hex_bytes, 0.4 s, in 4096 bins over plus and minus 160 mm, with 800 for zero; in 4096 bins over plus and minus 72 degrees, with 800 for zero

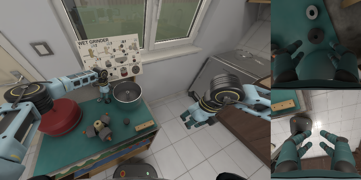R 253 404 174, 1 100 0, 98 -1 19, 21, tips 19 -19 131, 19 18 131, -19 18 131, -19 -18 131. L -210 548 443, 1 100 -1, 17 1 99, 69, tips 19 42 131, 19 -43 131, -19 -43 131, -19 42 131. Base. Camera 1443, 0 73 68, 100 0 0

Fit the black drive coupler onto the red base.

800800800800800800D1280080080080080080080080080080080080080B80488F7FF7F27F9628800800800800800800800800800800800800800800800
